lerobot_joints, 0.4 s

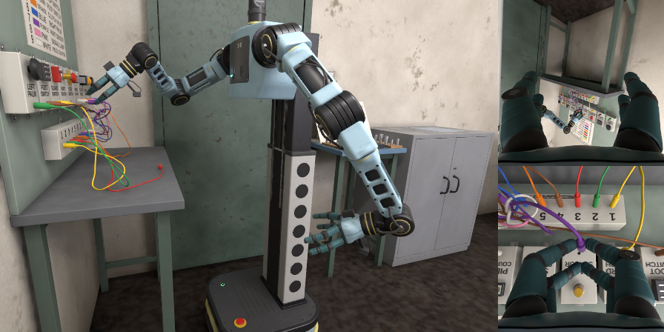R joints 53 30 -52 112 20 -90 -35, 589 -115 1088, 76 -2 -64, 2 100 -1, 8, tips 18 -12 129, 19 12 129, -19 5 126, -19 -5 126. L joints -13 50 -118 43 67 98 -97, 3 366 724, 64 -67 -39, 68 72 -12, 112, tips 19 66 131, 19 -66 131, -19 -66 131, -19 66 131. Torso joints 760. Base. Camera 467 991 1101, -36 -90 -24, -93 37 2
{"right_j1.pos": 52.6, "right_j2.pos": 30.3, "right_j3.pos": -52.1, "right_j4.pos": 112.1, "right_j5.pos": 19.7, "right_j6.pos": -89.9, "right_j7.pos": -34.6, "right_grip.pos": 7, "right_thumb_x.pos": 18.0, "right_thumb_y.pos": -12.3, "right_thumb_z.pos": 128.6, "right_index_x.pos": 18.6, "right_index_y.pos": 12.1, "right_index_z.pos": 128.8, "right_middle_x.pos": -18.6, "right_middle_y.pos": 5.1, "right_middle_z.pos": 125.7, "right_ring_x.pos": -18.6, "right_ring_y.pos": -4.7, "right_ring_z.pos": 125.9, "left_j1.pos": -13.4, "left_j2.pos": 50.4, "left_j3.pos": -118.0, "left_j4.pos": 43.1, "left_j5.pos": 66.6, "left_j6.pos": 97.5, "left_j7.pos": -97.4, "left_grip.pos": 100, "left_thumb_x.pos": 18.6, "left_thumb_y.pos": 66.0, "left_thumb_z.pos": 131.1, "left_index_x.pos": 18.6, "left_index_y.pos": -66.1, "left_index_z.pos": 131.0, "left_middle_x.pos": -18.6, "left_middle_y.pos": -66.1, "left_middle_z.pos": 131.0, "left_ring_x.pos": -18.6, "left_ring_y.pos": 66.1, "left_ring_z.pos": 131.1, "t1.pos": 759.7, "forward.pos": 0.0, "left.pos": 0.0, "turn_left.pos": 0.0}

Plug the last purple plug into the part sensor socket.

{"right_j1.pos": 53.0, "right_j2.pos": 29.1, "right_j3.pos": -52.1, "right_j4.pos": 105.0, "right_j5.pos": 19.1, "right_j6.pos": -83.9, "right_j7.pos": -36.0, "right_grip.pos": 0, "right_thumb_x.pos": 18.2, "right_thumb_y.pos": 8.5, "right_thumb_z.pos": 116.9, "right_index_x.pos": 18.6, "right_index_y.pos": -19.6, "right_index_z.pos": 107.8, "right_middle_x.pos": -18.6, "right_middle_y.pos": -18.5, "right_middle_z.pos": 109.4, "right_ring_x.pos": -18.6, "right_ring_y.pos": 19.1, "right_ring_z.pos": 109.6, "left_j1.pos": -13.4, "left_j2.pos": 50.4, "left_j3.pos": -118.0, "left_j4.pos": 43.1, "left_j5.pos": 66.6, "left_j6.pos": 97.6, "left_j7.pos": -97.4, "left_grip.pos": 100, "left_thumb_x.pos": 18.6, "left_thumb_y.pos": 66.1, "left_thumb_z.pos": 131.0, "left_index_x.pos": 18.6, "left_index_y.pos": -66.1, "left_index_z.pos": 131.0, "left_middle_x.pos": -18.6, "left_middle_y.pos": -66.1, "left_middle_z.pos": 131.0, "left_ring_x.pos": -18.6, "left_ring_y.pos": 66.1, "left_ring_z.pos": 131.0, "t1.pos": 759.8, "forward.pos": 0.1, "left.pos": 0.0, "turn_left.pos": 0.0}
